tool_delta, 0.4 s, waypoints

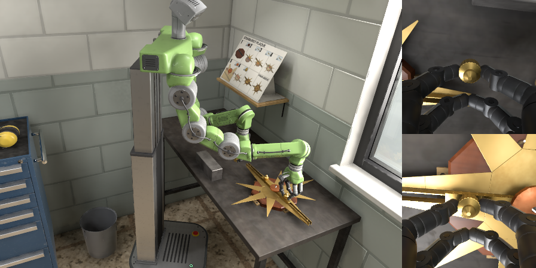R 463 986 1240, 0 100 0, -53 0 85, 19, tips 18 -17 146, 18 17 146, -18 5 142, -18 -6 142. L 245 938 1469, 0 100 0, -50 0 86, 18, tips 18 18 146, 18 -16 146, -18 -5 142, -18 6 142. Base. Camera 1864, 2 48 88, 100 -5 0

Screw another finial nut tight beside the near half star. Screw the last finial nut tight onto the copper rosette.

R508486501500500610485t500515494i500476490m500490495r500510495 L500499500500500500485t500483493i500525489m500511494r500490495 B500500500
